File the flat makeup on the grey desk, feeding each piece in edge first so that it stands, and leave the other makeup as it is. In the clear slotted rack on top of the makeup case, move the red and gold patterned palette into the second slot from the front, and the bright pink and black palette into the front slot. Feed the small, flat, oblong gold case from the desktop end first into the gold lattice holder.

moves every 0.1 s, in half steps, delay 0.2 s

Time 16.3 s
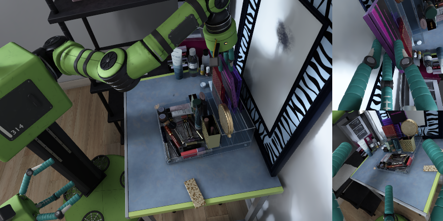C551 R429621298573507568568486428102e339667268 L529621384520598503404520483021e460593355

L476584549498500515500
L499602525500500516500
L510594511499500513500
L510560503
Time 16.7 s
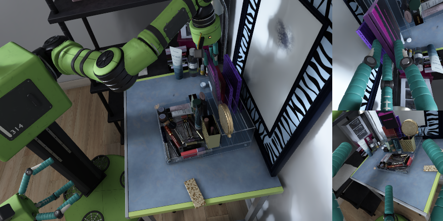C551 R429621298573507568568486428102e339667268 L523631394512599502402512482021e461596355

L503528502
hold
L498500499500500500500
hold
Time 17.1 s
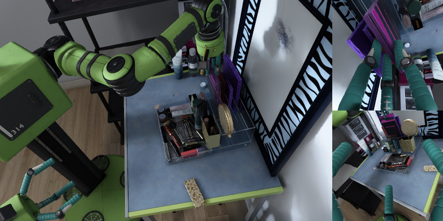C551 R429621298573507568568486428102e339667268 L524639395509600502402509483021e462599356

L502504501
L504526500501500503500
L508552502500500504500
L511580502500500507500
